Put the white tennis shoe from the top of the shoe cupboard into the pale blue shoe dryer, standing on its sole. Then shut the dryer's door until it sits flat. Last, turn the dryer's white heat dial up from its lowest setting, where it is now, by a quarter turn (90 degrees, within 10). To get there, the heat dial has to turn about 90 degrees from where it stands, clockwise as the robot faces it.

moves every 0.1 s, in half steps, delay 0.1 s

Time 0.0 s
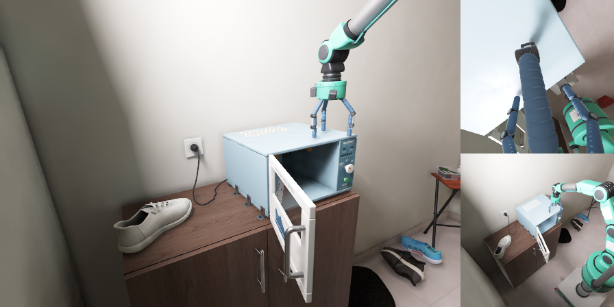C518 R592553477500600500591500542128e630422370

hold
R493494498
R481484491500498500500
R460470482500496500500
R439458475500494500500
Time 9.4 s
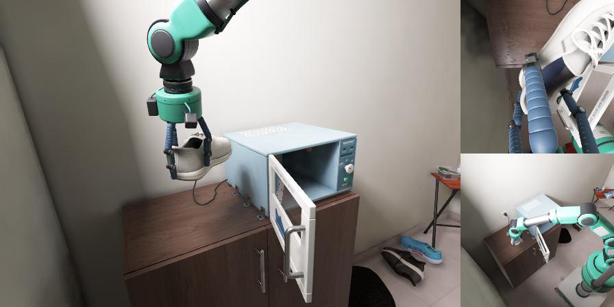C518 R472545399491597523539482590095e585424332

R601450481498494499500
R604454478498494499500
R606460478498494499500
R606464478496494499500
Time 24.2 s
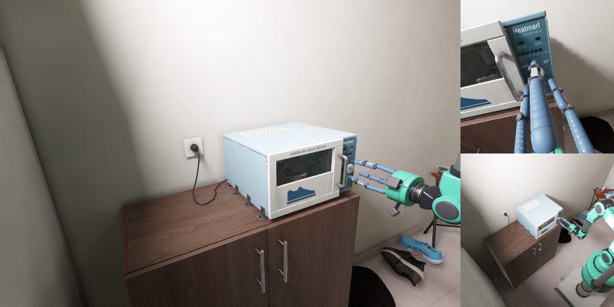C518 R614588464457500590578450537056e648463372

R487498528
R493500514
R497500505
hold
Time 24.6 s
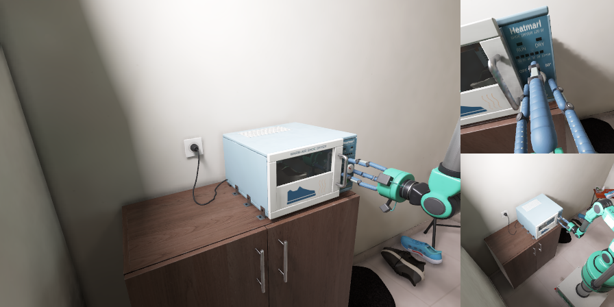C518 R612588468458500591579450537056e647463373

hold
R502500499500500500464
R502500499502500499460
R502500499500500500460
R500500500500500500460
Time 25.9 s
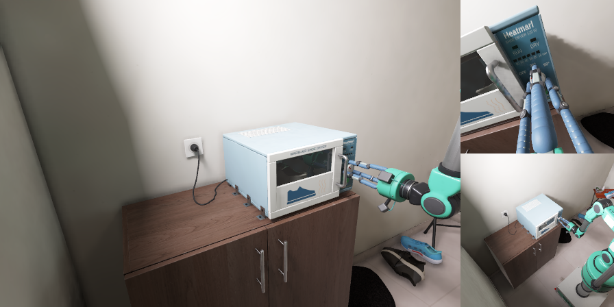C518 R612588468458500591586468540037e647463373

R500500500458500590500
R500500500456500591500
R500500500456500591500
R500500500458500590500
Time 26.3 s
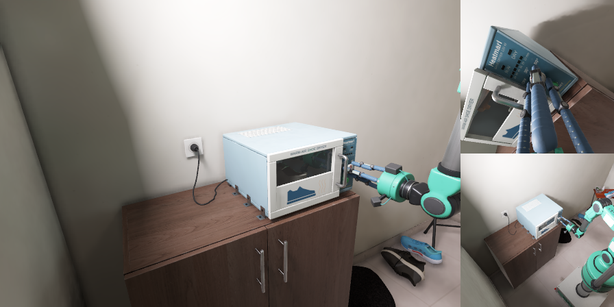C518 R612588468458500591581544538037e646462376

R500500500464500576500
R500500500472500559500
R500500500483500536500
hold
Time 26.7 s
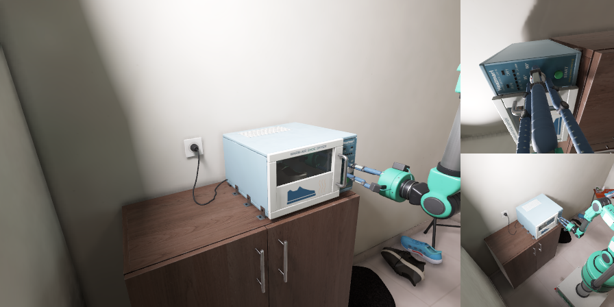C518 R612588468458500591547585522037e646462378

hold
hold
R500500500500500500525
hold
hold
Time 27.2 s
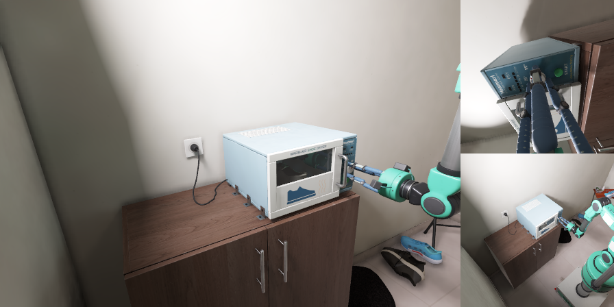C518 R612588468458500591545587521039e646462378

hold
hold
R500498500
R504498493
R509498481
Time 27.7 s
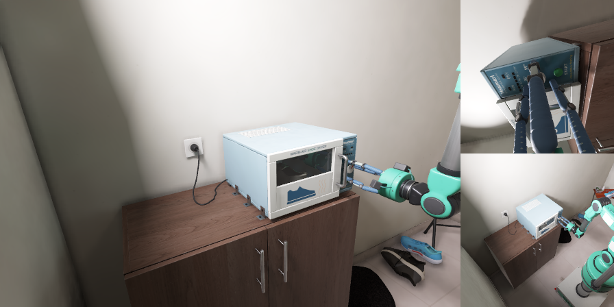C518 R612588468458500591545587521062e646462378

R519500462
R528500441
R534500427
R537498424
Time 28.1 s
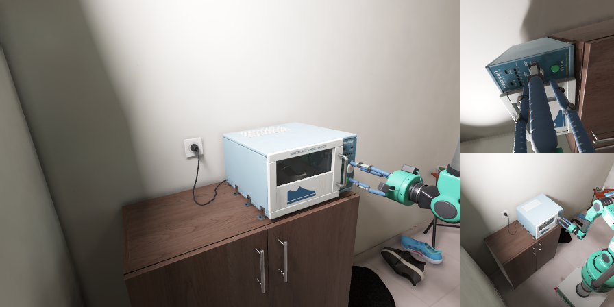C518 R617588458458500591545587521062e650460374

R532500433
R522498453
R511500472
R505500488
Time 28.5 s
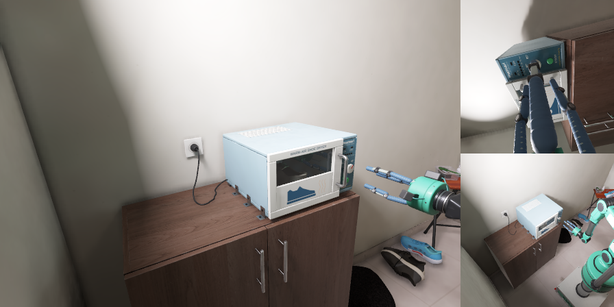C518 R623588446458500591545587521062e654460372

hold
hold
hold
hold
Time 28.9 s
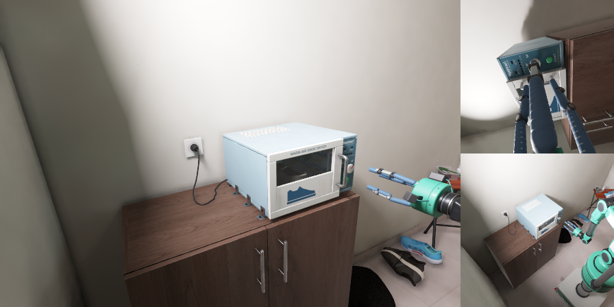C518 R623588445458500591545587521062e654460372

hold
hold
hold
hold
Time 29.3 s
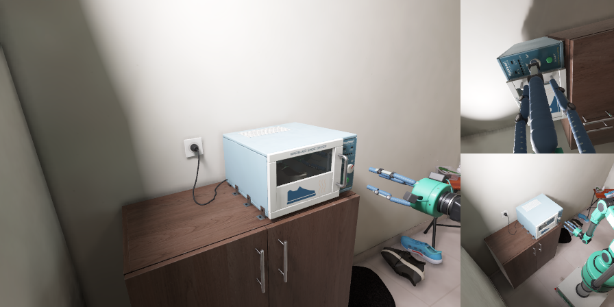C518 R623588445458500591545587521062e654460372

hold
hold
hold
hold
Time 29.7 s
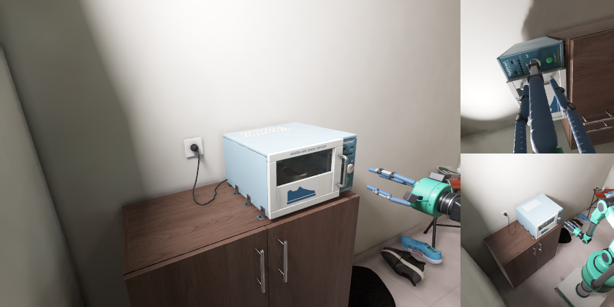C518 R623588445458500591545587521062e654460372

done
